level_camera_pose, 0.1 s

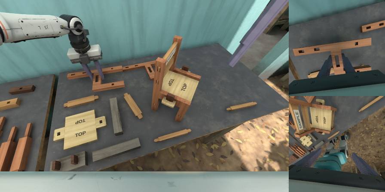R 253 177 181, -32 91 -26, 86 16 -48, 128. L -248 459 451, 4 100 -1, 98 -4 19, 39. Base. Head 0 54. Camera 524, 0 81 58, 100 0 0
R563544295468591474586516452128 L438615363504600499598496519039 B500500500 E500500

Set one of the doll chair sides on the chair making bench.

L438616364503600500591498542029
